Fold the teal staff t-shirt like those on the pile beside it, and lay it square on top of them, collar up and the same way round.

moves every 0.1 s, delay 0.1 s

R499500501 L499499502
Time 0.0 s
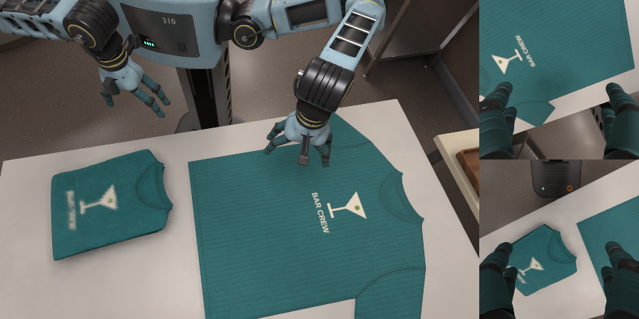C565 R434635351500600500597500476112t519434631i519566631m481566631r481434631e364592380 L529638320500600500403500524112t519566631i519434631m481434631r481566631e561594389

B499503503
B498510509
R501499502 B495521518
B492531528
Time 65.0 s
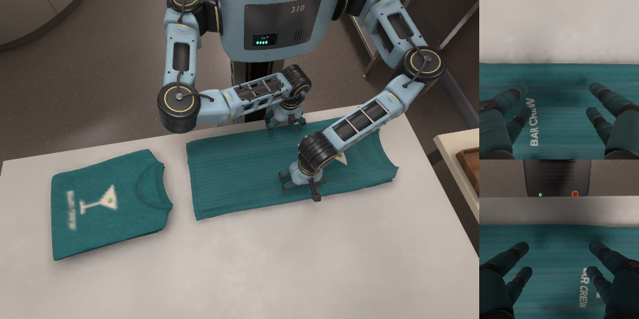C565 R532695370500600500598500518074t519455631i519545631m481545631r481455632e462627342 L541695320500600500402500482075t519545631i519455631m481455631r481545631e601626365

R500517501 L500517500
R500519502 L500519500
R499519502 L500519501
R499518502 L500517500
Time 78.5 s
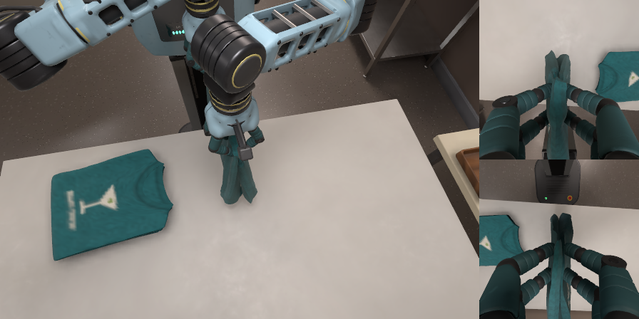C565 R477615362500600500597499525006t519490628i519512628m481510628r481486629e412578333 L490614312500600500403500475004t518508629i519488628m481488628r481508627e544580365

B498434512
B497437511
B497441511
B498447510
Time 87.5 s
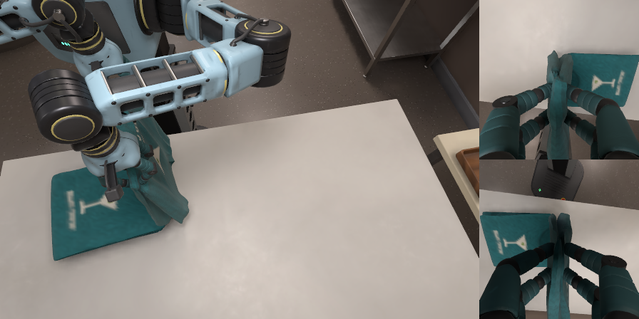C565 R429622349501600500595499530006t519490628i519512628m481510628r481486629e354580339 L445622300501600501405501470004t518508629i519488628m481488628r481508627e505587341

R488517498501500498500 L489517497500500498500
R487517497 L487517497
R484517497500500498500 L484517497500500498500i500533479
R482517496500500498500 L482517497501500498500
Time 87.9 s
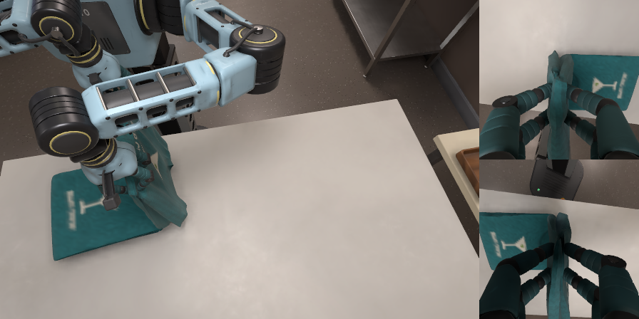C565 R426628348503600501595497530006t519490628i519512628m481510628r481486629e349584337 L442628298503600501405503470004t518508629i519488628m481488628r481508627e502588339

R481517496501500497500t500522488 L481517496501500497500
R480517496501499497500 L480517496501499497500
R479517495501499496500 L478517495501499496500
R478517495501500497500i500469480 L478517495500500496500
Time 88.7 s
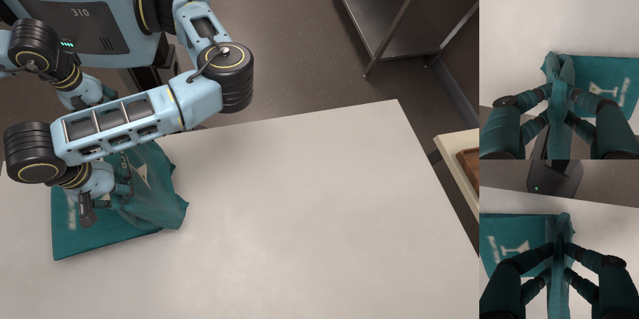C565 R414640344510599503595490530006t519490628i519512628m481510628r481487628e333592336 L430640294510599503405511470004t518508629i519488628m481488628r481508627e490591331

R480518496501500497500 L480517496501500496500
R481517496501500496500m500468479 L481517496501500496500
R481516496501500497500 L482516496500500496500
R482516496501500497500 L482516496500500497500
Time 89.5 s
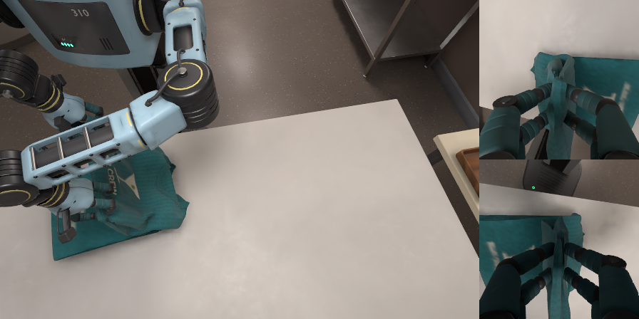C565 R402651340518598505594481530006t519490628i519512628m481510629r481487628e316601341 L418651290518598506406519470004t518508628i519488628m481488628r481508627e474595326

R486513497501500497500 L486513497500500497500
R487512498501500497500 L487512498500500497500
R488511498 L488511498
R489510498501500498500 L489510498500499498500
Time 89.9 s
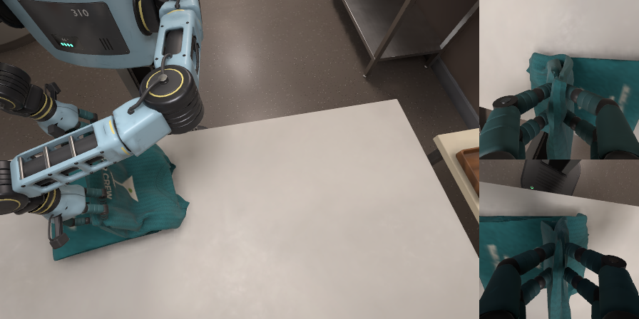C565 R398655339521598507593478529006t519490628i519512628m481511629r481488628e310604344 L414655289521597507407522471004t518508628i519488629m481488628r481508627e467597325

R490509498501499498500 L490509498500499498500
R491508498 L491507498500500498500
R494505499500500498500 L494505499
Rt500522488 L497502500500500499500
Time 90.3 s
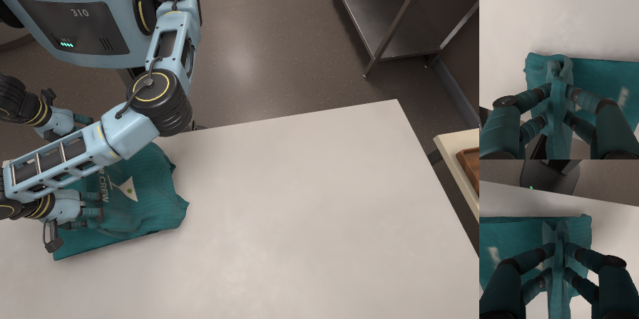C565 R394659338524597508592475529006t519491628i519513628m481511629r481488628e306606347 L410659288524597508408525470004t518508628i519488629m481487628r481508627e461599324

hold
R500500501
Ri500468479
hold
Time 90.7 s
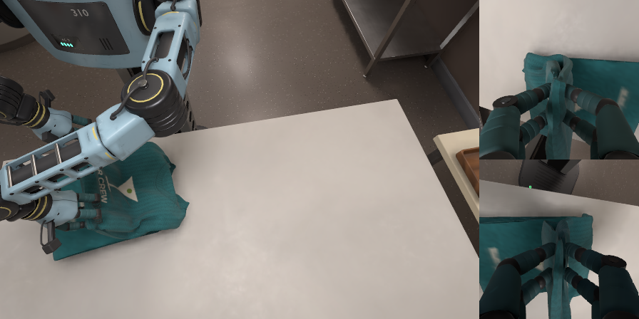C565 R393660337525597508592474529006t519491628i519513629m481511629r481488628e305607348 L409660288525597508408526471004t518508628i519488629m481487628r481508627e460599324

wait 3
R501499501
R502499501 L502499501 B500499500
R503499501 L503499502 B501498500
R504499502 L504499502 B501497500
R505500502 L505500502 B502496500
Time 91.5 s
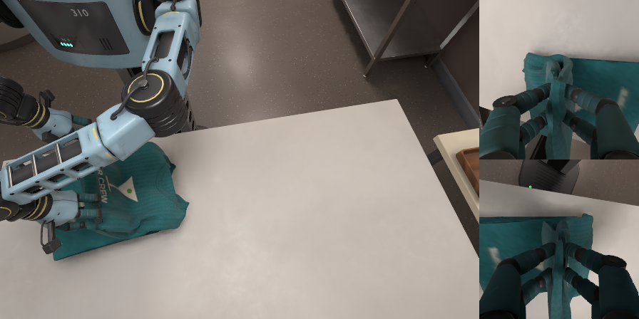C565 R393660337525597508592474529006t519491628i519513629m481511629r481488628e304607347 L409659288525597508408526471004t518508628i519488629m481487628r481508627e460599324

R506500503 L507500503 B502495500
R508500504 L508499504 B502494500
R509500504 L510499504 B502493500
R511499505 L511499504 B503492500
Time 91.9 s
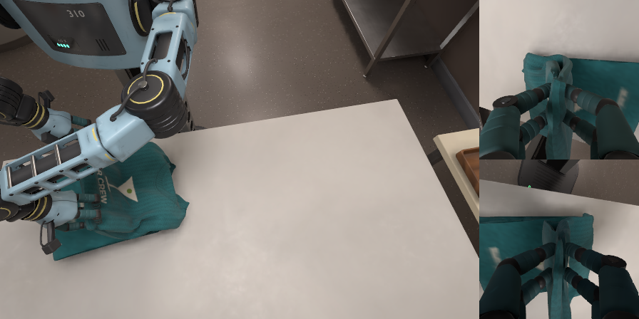C565 R393660337525597508592474529006t519491628i519513629m481511629r481488628e304607346 L408660287525597508408526471004t518508628i519488629m481487628r481508627e460599324

R512499505 L512499504 B504491500
R513499504 L513500504 B504490500
R514500504e514496492 L514500505 B504489500
R516500505e514497492 L516499506e514496501 B504488500
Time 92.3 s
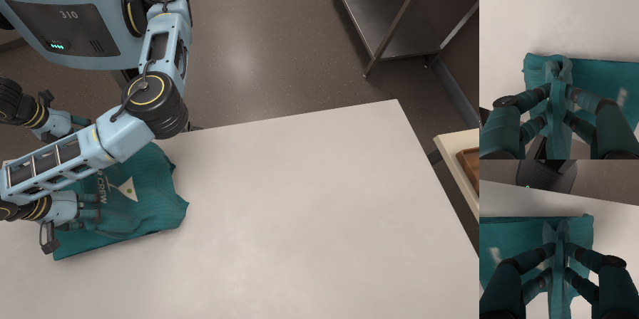C565 R393660337525597508592474529006t519491628i519513628m481511629r481488628e303607342 L408660287525597508408526471004t518508628i519488629m481487628r481508627e460599323

R517499506 L517499507 B505487500
R518499506 L518499506 B505486500
R518499507 L518500506 B505486500
R519500507 L519499506 B506486500
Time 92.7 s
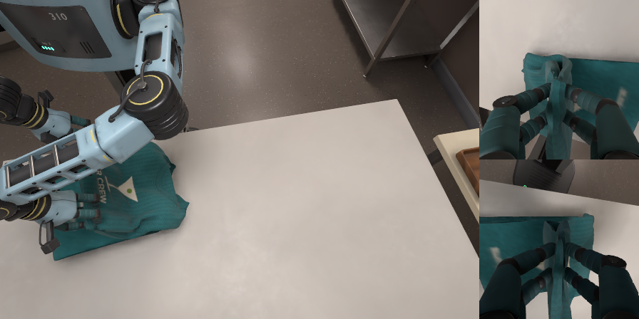C565 R392660337525597508592474529006t519491628i519513628m481511629r481488628e303606338 L408660288525597508408526471004t518508628i519488629m481487628r481508627e460597322

R520499507 L520499507 B506485500
R521500506 L521499507 B506485500
R521499507 L521499507 B506484500
R521499508 L521499507 B506484500
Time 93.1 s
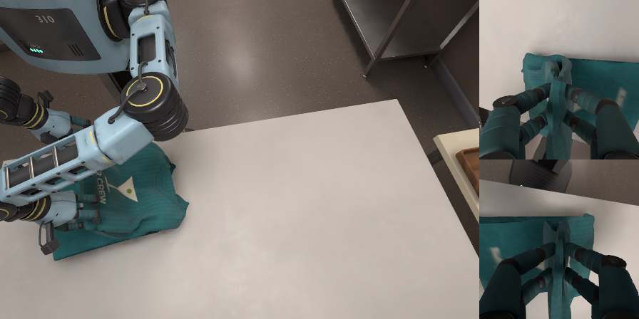C565 R392660337524597508592474529006t519491628i519513628m481511629r481488628e302607334 L408660287525597508408526471004t518508628i519488629m481487628r481508627e460597321

R521499508 L522499507 B506484501
R521499507 L522500507 B506484500
R522500507 L522500507 B506483500
R522500507 L522500507 B506483500
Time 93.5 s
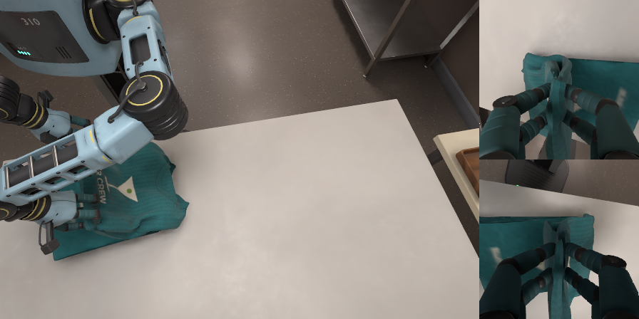C565 R392660337524597508592474529006t519491628i519513628m481511629r481488628e303607329 L408659287525597507408526471004t518508628i519488629m481487628r481508627e460597321

R522500508 L521499508 B506483500
R522499508 L521499508 B506484500
R521499507 L521499508 B506484500
R521499507 L521499507 B506484500
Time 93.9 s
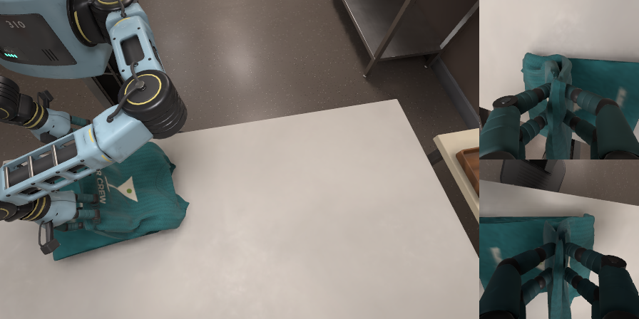C565 R392660337524597508592474529006t519491628i519513628m481511629r481488628e303607326 L408660287525597508408526471004t518508628i519488629m481487628r481508627e460597322

R520499507 L521499507 B506484500
R519500507e521498499 L520499507 B506485500
R519500507e519496499 L519499506 B506486500
R519500507e520498500 L518499506 B505486501
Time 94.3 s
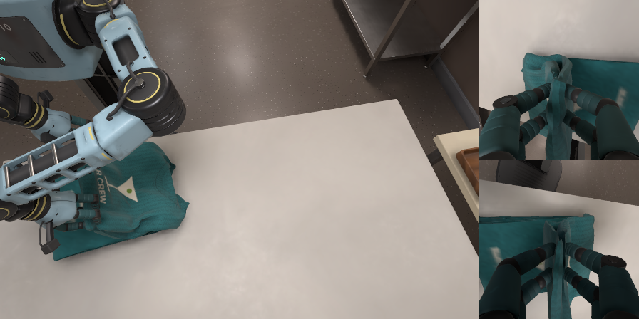C565 R392660337524597508592474529006t519491628i519513628m481511629r481488628e303607324 L408660287525597508408526470004t518508628i519488629m481487628r481508627e459597324

R518499507e517499500 L518499506 B505487501
R516498506 L517499506 B505488500
R515499506 L515499506 B504488500
R514499505 L514499505 B504489500
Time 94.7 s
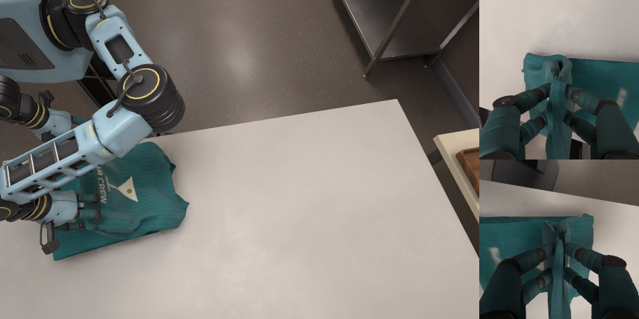C565 R393660337524597508592474529006t519491628i519513628m481511629r481488628e304606322 L408660287524597508408526470004t518508628i519488629m481487628r481508627e458597325

R513499505 L513499506 B504490500
R512500505 L512499505 B504491500
R511500504 L511500504 B503491500
R509500504 L509499504 B502492500
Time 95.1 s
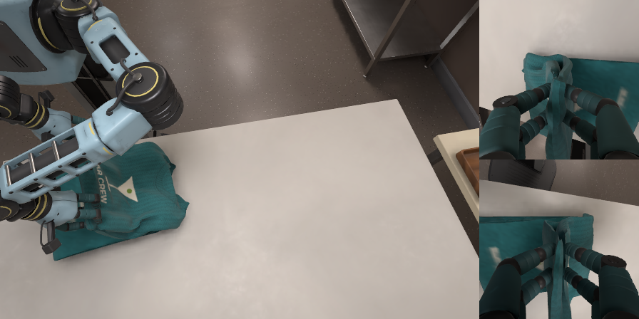C565 R393660337524597508592474529006t519491628i519513628m481511629r481488628e304606321 L409660288525597508408526470004t518508628i519488629m481487628r481508627e457597327

R507499504 L508499504 B502494500
R506499504 L506499504 B502495500
R506499503 L506500503 B502496500
R504500502 L504500502 B501497500
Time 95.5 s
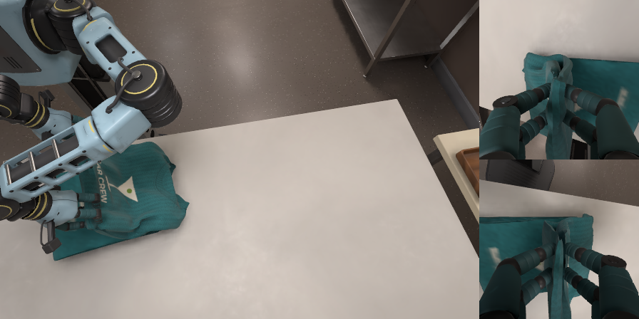C565 R393660337525597508592474529006t519491628i519513628m481511629r481488628e304606321 L409659288525597508408526470004t518508628i519488629m481487628r481508627e457597328

R502499502 L502499502
R501499502 L501499502 B500499500
hold
hold
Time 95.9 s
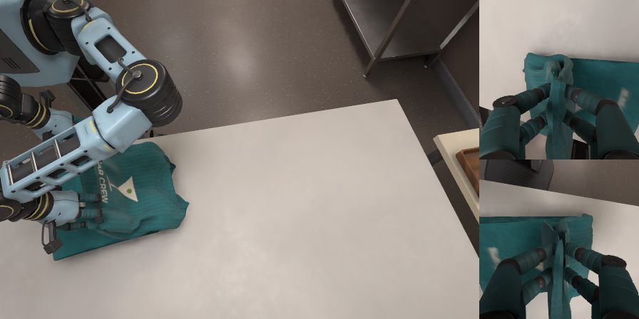C565 R393660337525597508592474529006t519491628i519513628m481511629r481488628e304606321 L409660288525597508408526470004t518508628i519488629m481487628r481508627e457597329

hold
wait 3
R496502501 L496501501500500499500
R494504500500500499500 L494503500
R491506499500500498500 L491506499500500498500
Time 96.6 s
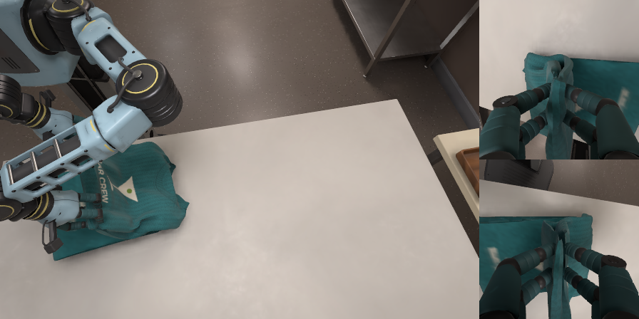C565 R393660337525597508592474529006t519491628i519513628m481511629r481488628e304606321 L409660288525597508408526470004t518508628i519488629m481487628r481508627e456597328

R490507498501500497500 L490507498500500498500
R489508498 L489508498501500498500
R488509498501500497500 L488509498501500497500
R487510497 L487510497
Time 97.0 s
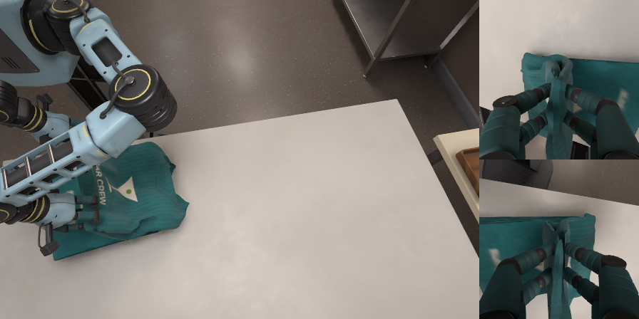C565 R391662337527596509591472529006t519491628i519513629m481511629r481488628e300608320 L406662287527596509409528471004t518508628i519488629m481487628r481508627e454598326

R486511497501500497500 L486511497500500497500t501478487
R485512497501499497500 L485511497500500497500
R484513497501499496500 L485511497501500496500
R484513497501500496500 L484512497501500496500
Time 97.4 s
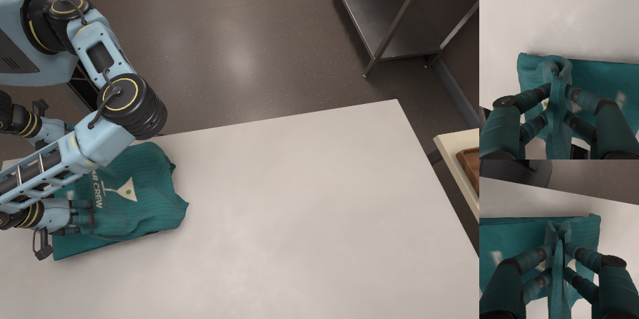C565 R387666335530595509591469528006t519491628i519513629m481511629r481488628e295611320 L402666286530595509409531471004t518508628i519488629m481487628r481508627e449599322

R483513496501500496500m500467478 L483513496501500496500
R483514496501500496500 L483514496501500496500t500478487i500534478m500531480
R482514496501500496500 L482514496501500496500
R482515496501500496500 L482515496501500496500
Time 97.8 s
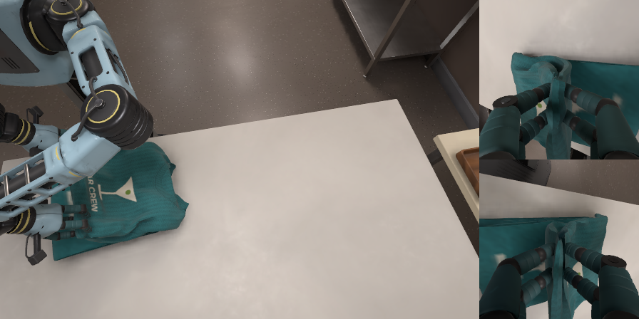C565 R382670334534593511589464528006t519491628i519513629m481511629r481488628e287614320 L398670284534593511411536472004t518507628i519488629m481487628r481507627e442601318

R482515496502500496500 L481515496500500496500
R481516496502500495500 L481515496500500495500
R481516496502500495500 L481515496501500495500
R481516496501500495500 L482515496501500495500
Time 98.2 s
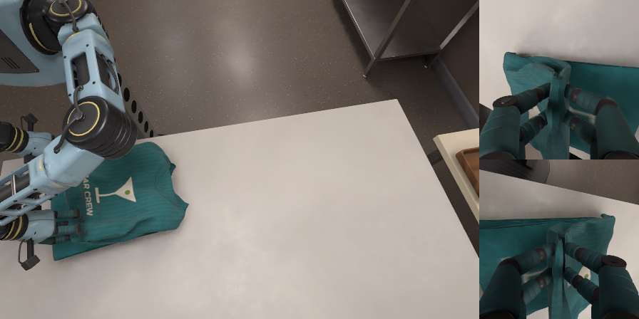C565 R377674332538592512588460528006t519491628i519513629m481511629r481488628e279618322 L393674283538592512413540472004t518507628i519488629m481487628r481507627e434604314

R481516495501500495500i500467479 L482515496501500495500
R481516495501500495500m500466477r500531480 L482516496501500495500
R482516496501500494500 L482516495501500495500
R482516496502500494500 L482516496501500495500
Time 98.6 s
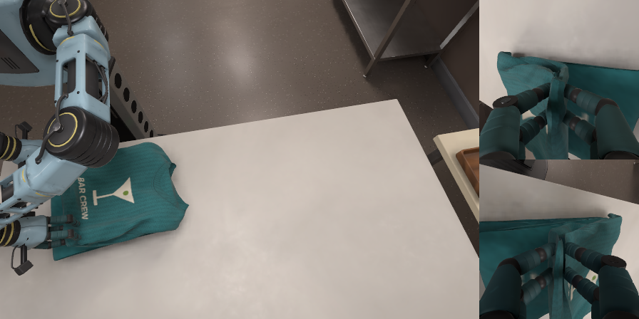C565 R371680330543589514585454527006t519491628i519513629m481511629r481489628e271621325 L387680281544589514415546473004t518507628i519487629m481487629r481507627e424607311

R483516496502500495500 L482515496501500495500
R483515496501500495500 L483514496501500495500
R483514496501500495500 L483514496501500495500
R483513496501500495500e482504511 L484513496501500496500i500535477
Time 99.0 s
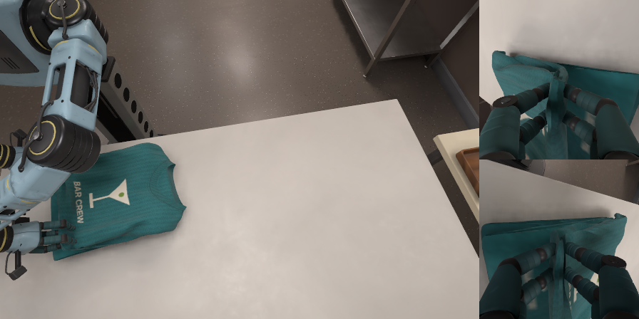C565 R365685329549586516582449526006t519492628i519513629m481512629r481489628e264625329 L381685279549586516418552474004t518507628i519487629m481487629r481507627e414611310

R484513496501500496500 L484512497500500496500
R484512496501500496500i500466478 L484511496500501496500
R485511497501500496500 L485511497500501496500
R486510497501500496500t500521488 L486509496501500496500
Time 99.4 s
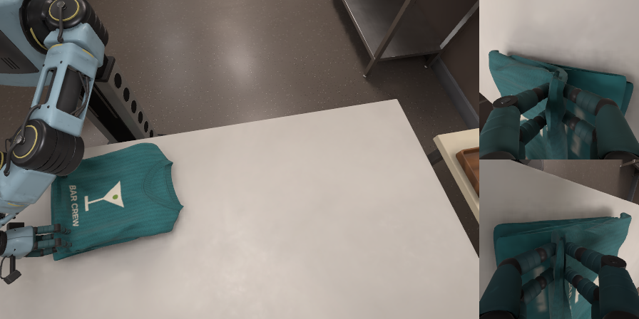C565 R360689327553583517579444525005t519492628i519514629m481512630r481489628e258626333 L376689277553583517421556475004t518507628i519487629m481487629r481507627e404616311

R486509497501500497500 L487509497
R487508497501500497500m500465476 L487507497500500497500
R488507497501500497500 L488507498500501497500
R489506497 L489506498
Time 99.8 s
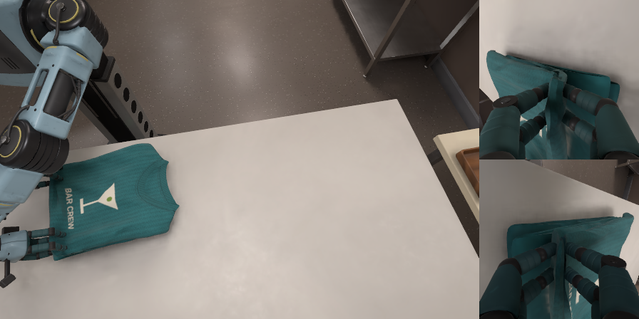C565 R356693326556581518577441524005t519492628i519514629m481512630r481489628e254628336 L372693276556581519423559475004t518507628i519487629m481487629r481507626e394619313

R491505498500500498500 L491505499500500498500
R494503499 L494503499
R497502500500500499500 L497501501500500499500
hold
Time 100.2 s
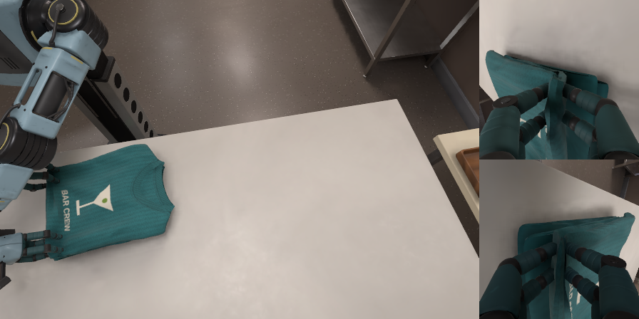C565 R352694325558579518575439524005t519492628i519514629m481512630r481489628e251628338 L368694275558579519425561476004t518507628i519487629m481487629r481507626e385623317

hold
L501499501
hold
hold
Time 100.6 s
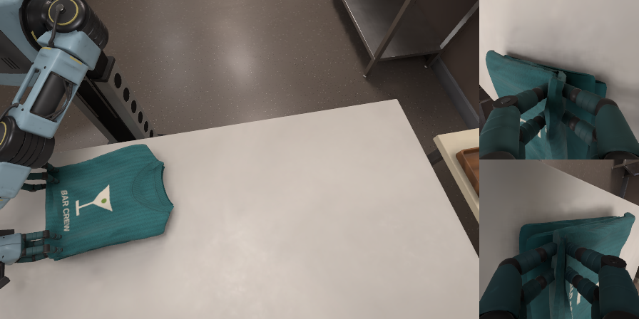C565 R352695325559579518575439524005t519492628i519514629m481512630r481489628e251629339 L368695275559579519425562476004t518507628i519487629m481487629r481507626e383623318

hold
Rt500518490i500469481m500469479r500527483 Lt501482490i500532481m500529483r500477486
Rt500504498i500485493m500485492r500511495 Lt501496497i500516492m500514493r500493496
Rt500487502i500506500m500507500r500491502 Lt500514502i500494500m500494501r500513503
Rt499481503i500513502m500515501r500483503 Lt500520503i500486502m500486502r500520505
Rt499481503i500516502m500517502r500482503 Lt500521503i500483502m500484503r500522505
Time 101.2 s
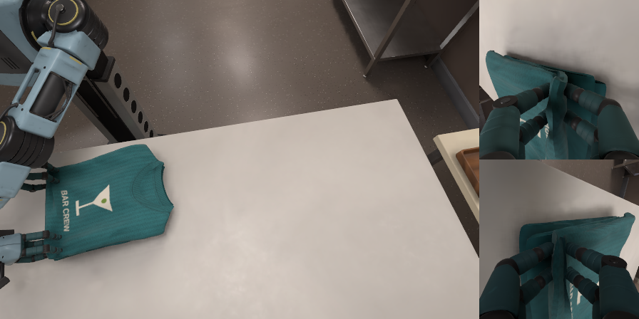C565 R352695325559579518575439524014t519485629i519515629m481515630r481485629e251628339 L368695275559579519425562476011t518513629i519486629m481485629r481512628e383623318

Rm500514501r500486501 Lt500512502m500488502r500515503
Rt500497500i500505500m500505500r500495500 Lt500504500i500495500m500495500r500506500
Rr500501500 Lt500499500m500499500r500500499
Rt500502500i500498500m500498500r500502500 Li500501500
Rt500506498i500490498m500491498r500509498 Lr500499500
Rt500511497i500483496m500483496r500516496
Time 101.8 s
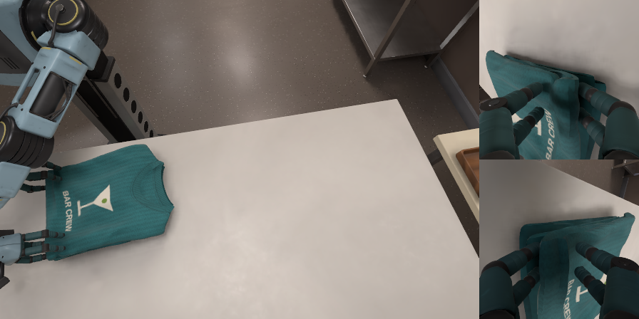C565 R352695325559579518575438524040t518472631i519528631m481528631r481472631e251629339 L368695275559579519425562476040t518528631i519472631m481472631r481528631e383623318

Rt500511497i500484496
Rt500506499i500492498m500492498r500508498
Rt500502501i500498501m500499501r500502501
Ri500502502m500502502r500499502
